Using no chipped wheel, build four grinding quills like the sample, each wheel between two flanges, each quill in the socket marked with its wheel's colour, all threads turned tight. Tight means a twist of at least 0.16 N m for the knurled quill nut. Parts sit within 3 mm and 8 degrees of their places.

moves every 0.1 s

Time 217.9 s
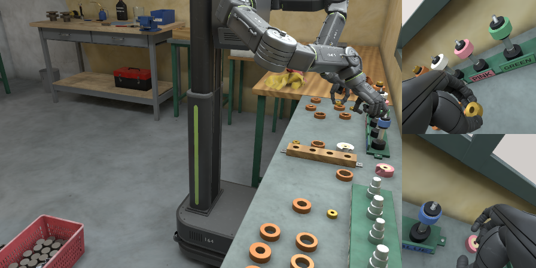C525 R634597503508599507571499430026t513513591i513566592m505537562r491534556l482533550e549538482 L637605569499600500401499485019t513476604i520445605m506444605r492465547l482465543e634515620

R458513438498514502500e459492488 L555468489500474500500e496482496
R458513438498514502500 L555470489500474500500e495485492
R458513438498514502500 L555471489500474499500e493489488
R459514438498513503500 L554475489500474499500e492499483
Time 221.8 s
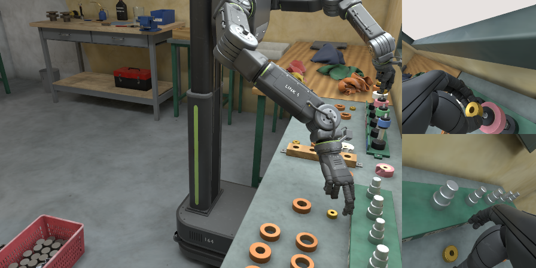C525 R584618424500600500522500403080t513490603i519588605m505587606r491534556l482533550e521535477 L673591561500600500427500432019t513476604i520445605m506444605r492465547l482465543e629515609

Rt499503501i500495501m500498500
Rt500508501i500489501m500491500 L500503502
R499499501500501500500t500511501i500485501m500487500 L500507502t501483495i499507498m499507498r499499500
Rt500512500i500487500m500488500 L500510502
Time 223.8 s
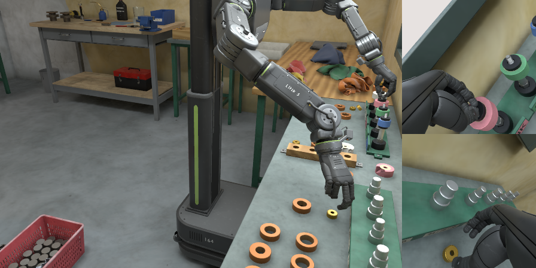C525 R584618424500600500522500402038t513514605i520565605m505565605r492534556l483533550e521535477 L672597562499600502428497569001t514466602i519452604m505452604r491464547l482465543e640516642

L502497502497552499500t499503501i501500500r500501503l501501502
L503497501497548499500t499503501l501501503e499539518
L503497502498549499500r500501503l500501503
L501499503498553500500t499505502i500497501m500497501r500501503
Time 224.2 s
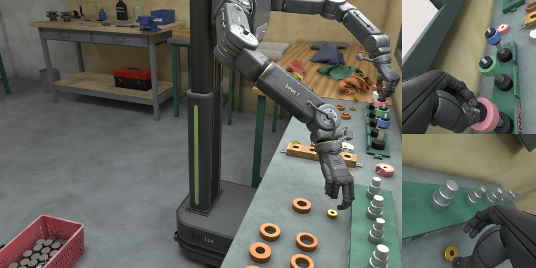C525 R584618424500600500522500402038t513514605i520565605m505565605r492534556l483533550e521535477 L673596562500600502475498597005t513469603i520452605m505452605r491465550l482466546e640524647

L501500504498560500500t500505501i500496501m500496501r500500502
L499500502497558501500r500500502l500500501
L497499501497542501500r500500502l500500501
Ll500500501
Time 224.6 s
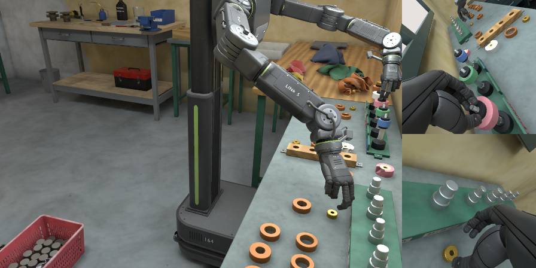C525 R584618424500600500521500402038t513514605i520565605m505565605r492534556l483533550e521535477 L674597562500600501533500595013t513474604i520448606m505448606r491466553l482467547e637535638

Lr500500502l501500501
R499498502499499500500 Ll501500501
L499500502500501499500l501500501
Ll500500501
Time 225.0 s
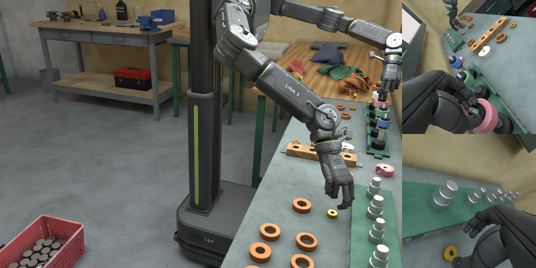C525 R584618424500600500522500402038t513514605i520565605m505565605r492534556l483533550e521535477 L673596562499600500540501592013t513474604i520448606m505448606r491466555l482467549e637536636

Lr500501501l500500501
hold
L499499502
hold
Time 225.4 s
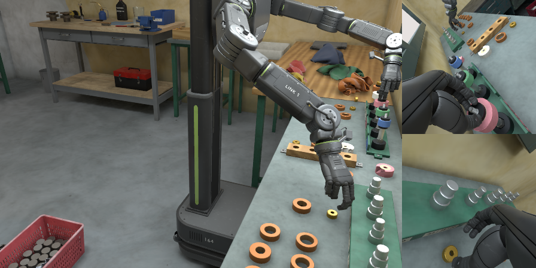C525 R584618424500600500522500403038t513514605i520565605m505565605r492534556l483533550e521535477 L673597562500600500540500592014t513474604i520448606m505448606r491467556l482467550e637536636

hold
hold
hold
hold
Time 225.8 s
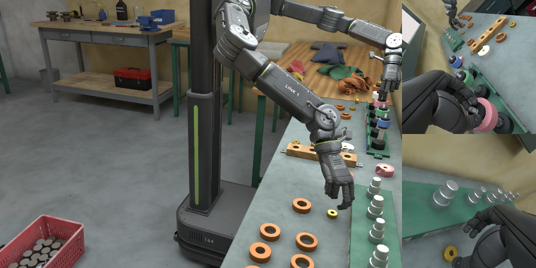C525 R584618424500600500522500403038t513514605i520565605m505565605r492534556l483533550e521535477 L673597562500600500540500592014t513474604i520448606m505448606r491467556l482467550e637536636

hold
hold
hold
hold
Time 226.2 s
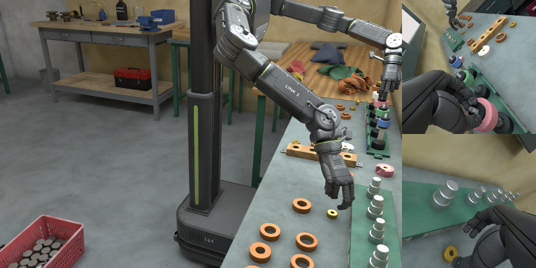C525 R584618424500600500522500403038t513514605i520565605m505565605r492534556l483533550e521535477 L673596562500600500540500592014t513474604i520448606m505448606r491467556l482467550e637536636

hold
hold
hold
hold
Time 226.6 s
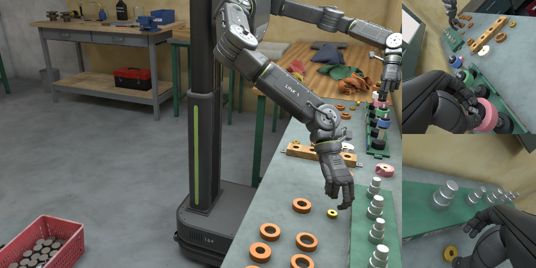C525 R584618424500600500522500403038t513514605i520565605m505565605r492534556l483533550e521535477 L673596562500600500540500592014t513474604i520448606m505448606r491467556l482467550e637536636

hold
hold
hold
hold
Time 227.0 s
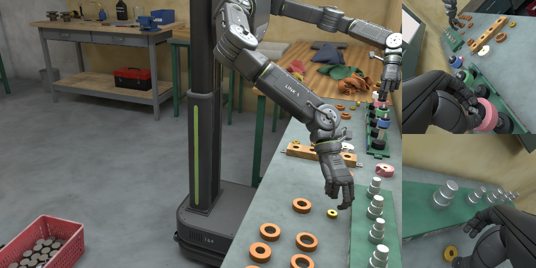C525 R584618424500600500522500403038t513514605i520565605m505565605r492534556l483533550e521535477 L673596562500600500540500592014t513474604i520448606m505448606r491467556l482467550e637536636

hold
hold
Lt500504500i500496500m500496500
L499499501500501500500t500509500i500491500m500490500
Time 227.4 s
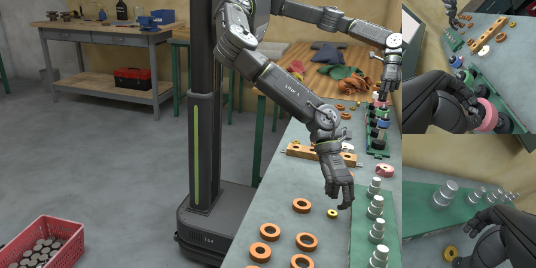C525 R584618424500600500522500403038t513514605i520565605m505565605r492534556l483533550e521535477 L673597562500600500540500592017t513475604i520446605m505446606r491467556l482467550e637536636

Lt500512500i500488500m500488500
L499498501500500500500
L499490502
L499483504500498500500
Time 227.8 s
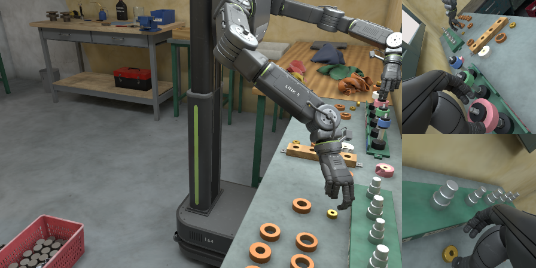C525 R584618424500600500522500403038t513514605i520565605m505565605r492534556l483533550e521535477 L673595562500600500540500592038t513486604i520435606m506435606r491467556l482467550e637536636

L500481511500494500500
L502483520500487500500
L503487528500481500500e506487545
L503490533499477500500e505486550
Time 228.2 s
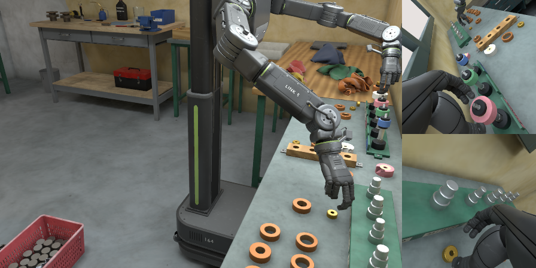C525 R584618424500600500522500403038t513514605i520565605m505565605r492534556l483533550e521535477 L674590568500600500527499596039t513486604i520435606m506435606r491467556l482467550e639532645

L503492535499476500500e503485548
L503494536499475500500
L503495536500475501500
L503496536500475501500
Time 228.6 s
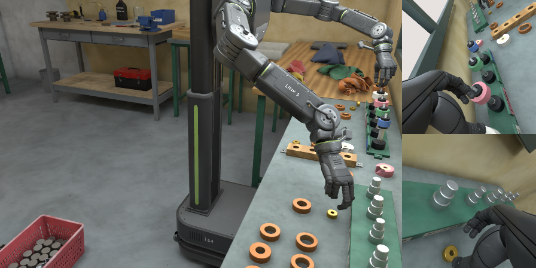C525 R584618424500600500522500403038t513514605i520565605m505565605r492534556l483533550e521535477 L675589579500600500500500600039t513486604i520435606m506435606r491467556l482467550e639527661

L503497537500475501500
L503498537500475500500
L504498536499475500500e492483533
L504499536499475500500
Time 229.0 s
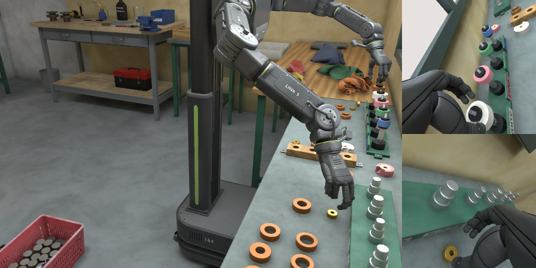C525 R584618424500600500522500403038t513514605i520565605m505565605r492534556l483533550e521535477 L676588590500600500473500596039t513486604i520435606m506435606r491467556l482467550e637523673

L504501536500474500500
L503503536500474501500
L503505536500474501500
L503506536500475500500
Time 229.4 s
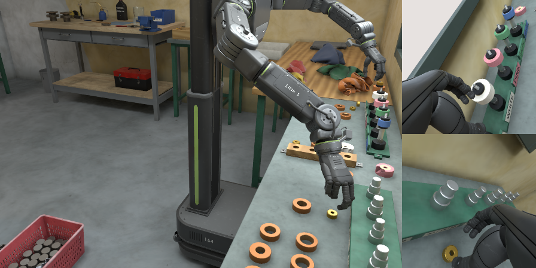C525 R584618424500600500522500403038t513514605i520565605m505565605r492534556l483533550e522534477 L678589601500600500447500585039t513486604i520435606m506435606r491467556l482467550e633519682

L504508536500475500500
L504511536500475500500
L504516536500474500500
L503522535500474500500e491510515
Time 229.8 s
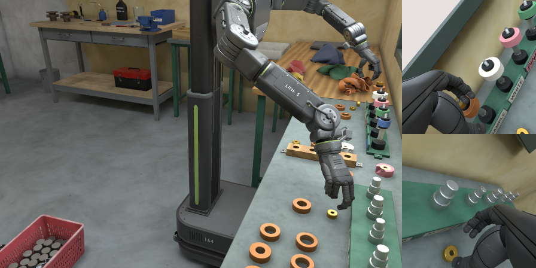C525 R584618424500600500522500403038t513514605i520565605m505565605r492534556l483533550e522534477 L679593612500600500426500567039t513486604i520435606m506435606r491467556l482467550e629521689

L504532535500475500500
L504541534500475500500
L503545531500478500500
L502543525500481500500
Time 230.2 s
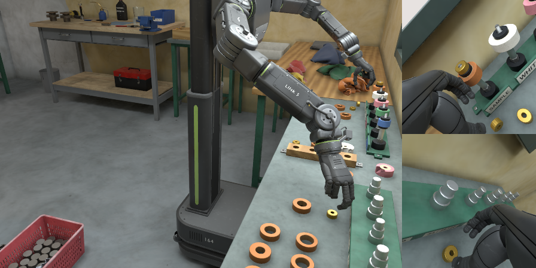C525 R584618424500600500522500403038t513514605i520565605m505565605r492534556l483533550e521535477 L680606622499600500411500546039t513486604i520435606m506435606r491467556l482467550e627526692

L501538518500487500500
L500531511
L499521506
hold
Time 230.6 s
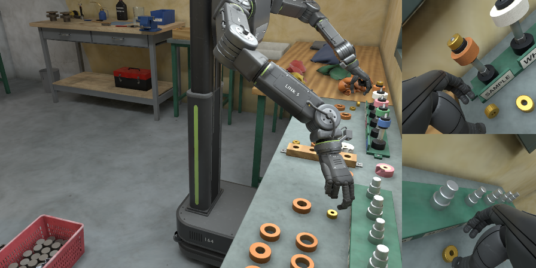C525 R584618424500600500522500403038t513514605i520565605m505565605r492534556l483533550e521535477 L680615626499600500408499538039t513486604i520435606m506435606r491467556l482467550e627532692

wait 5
L500500500
hold
L500500500
hold
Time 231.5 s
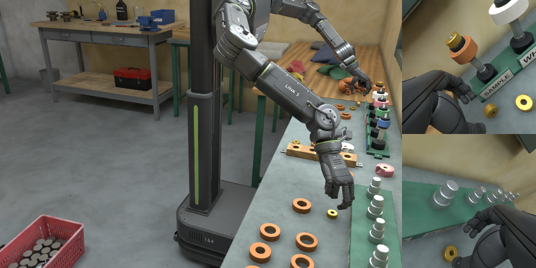C525 R584618424500600500522500403038t513514605i520565605m505565605r492534556l483533550e521535477 L680616626499600500408499538039t513486604i520435606m506435606r491467556l482467550e627533691

hold
L498506497499494499500
L496513494499488499500
L495519493500487499500
L495522495500490500500e504514485
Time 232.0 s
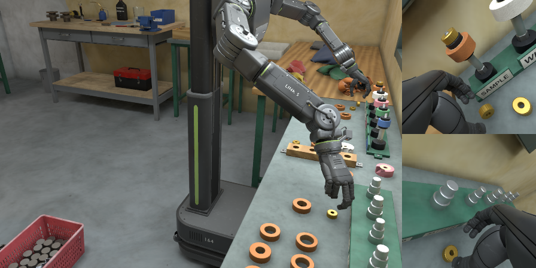C525 R584618424500600500522500403038t513514605i520565605m505565605r492534556l483533550e521535477 L680619624500600500405500530039t513486604i520435606m506435606r491467556l482467550e627536689

L495520498500494500500
L494516500
L493509502
L493502502
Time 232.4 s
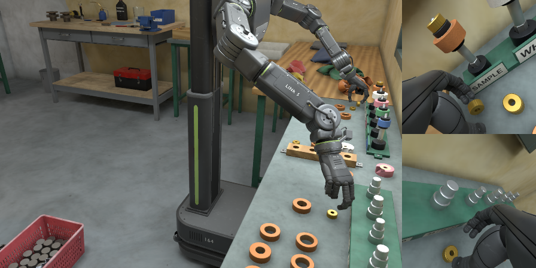C525 R584618424500600500522500403038t513514605i520565605m505565605r492534556l483533550e522535477 L678625624500600500403500525039t513486604i520435606m506435606r491467556l482467550e628539687

L492498503
L492497503
L491496504
L491495503
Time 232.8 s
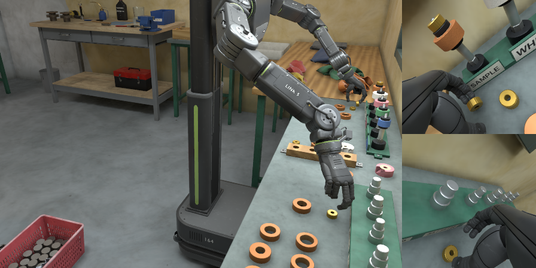C525 R584618424500600500522500403038t513514605i520565605m505565605r492534556l483533550e522535477 L676624624500600500403500525039t513486604i520435606m506435606r491467556l482467550e627538688

L494489503
L497484501500499500500
L500484500500492500500
L502488500500485500500
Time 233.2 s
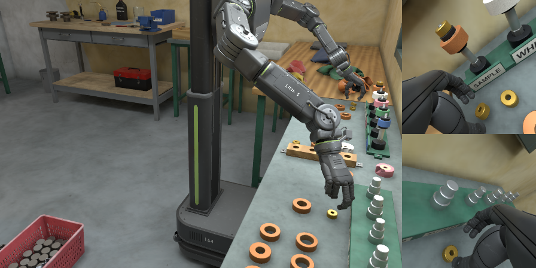C525 R584618424500600500522500403038t513514605i520565605m505565605r492534556l483533550e522535477 L674621625500600500403500523039t513486604i520435606m506435606r491467556l482467550e626537690

L503492499500480500500
L503495499500477500500e507504486
L503497499500477500500
L503498499500479500500
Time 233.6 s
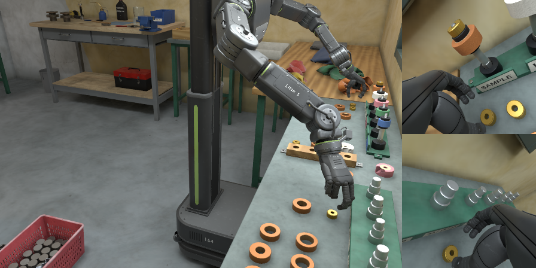C525 R584618424500600500522500403038t513514605i520565605m505565605r492534556l483533550e521535477 L676619624500600500400500500039t513486604i520435606m506435606r491467556l482467550e628538687

L502498499500485500500
L500499500
hold
hold
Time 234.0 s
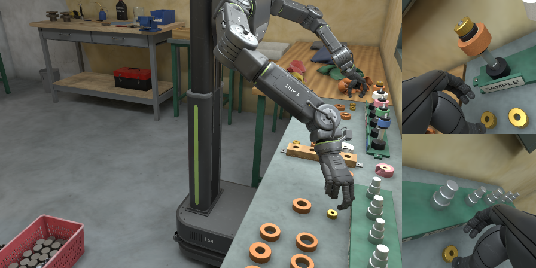C525 R584618424500600500522500403038t513514605i520565605m505565605r492534556l483533550e521535477 L676618624500600500401500487039t513486604i520435606m506435606r491467556l482467550e629539684

hold
L498508501
L497516502
L497522502
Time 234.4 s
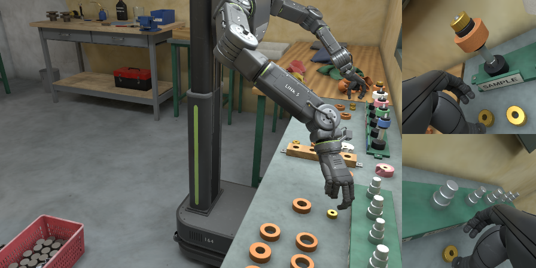C525 R584618424500600500522500403038t513514605i520565605m505565605r492534556l483533550e521535477 L676621624500600500401500487039t513486604i520435606m506435606r491467556l482467550e629540684

L498524502
L499521502
L499518501
L499511501
